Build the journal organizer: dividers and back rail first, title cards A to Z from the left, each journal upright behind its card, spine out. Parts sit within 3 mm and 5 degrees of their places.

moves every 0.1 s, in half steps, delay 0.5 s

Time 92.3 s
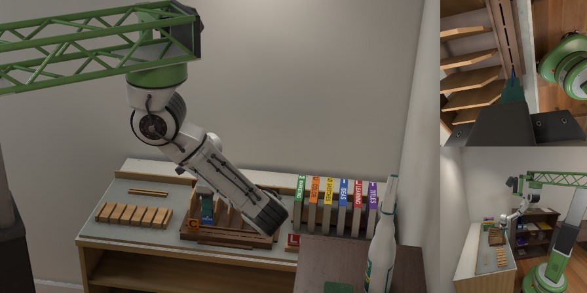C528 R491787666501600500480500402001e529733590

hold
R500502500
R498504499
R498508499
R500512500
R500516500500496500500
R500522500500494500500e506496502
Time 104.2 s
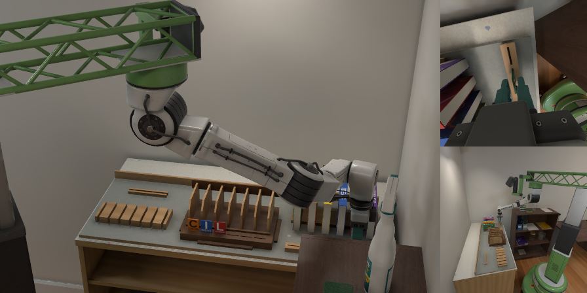C528 R603797642500600500481500402016e548707584

hold
hold
hold
hold
hold
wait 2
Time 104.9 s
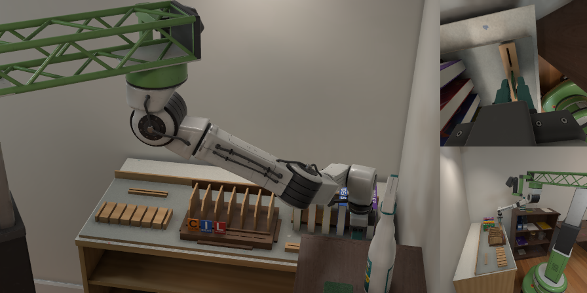C528 R603798642501600500481500402016e548707584

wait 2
R500480500
R495460502
R472442506
R444436509
R422440515e499482450
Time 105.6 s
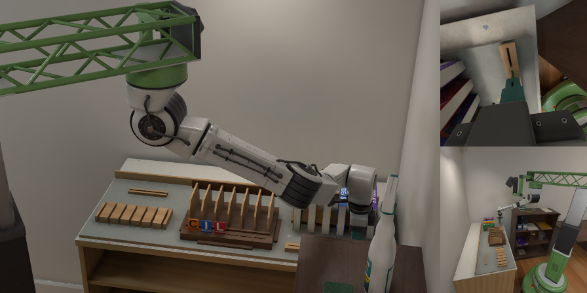C528 R603798642501600500481500402001e548707584

R405452519e496488457
R393474523e490504468
R389492523e486518477
R386500524e484524487
R386502524e484526491
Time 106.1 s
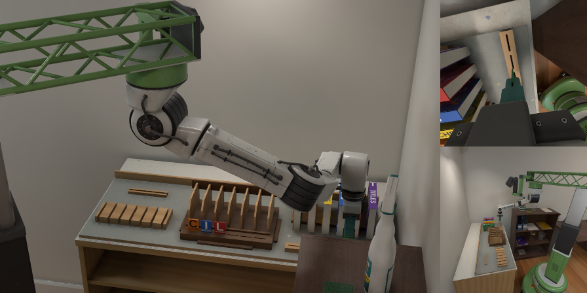C528 R594784644502600500481500402001e549703574

R386500524e486526498
R387500522e485530505
R387500522e485530511
R386500524e484532517
R388500525e486532524
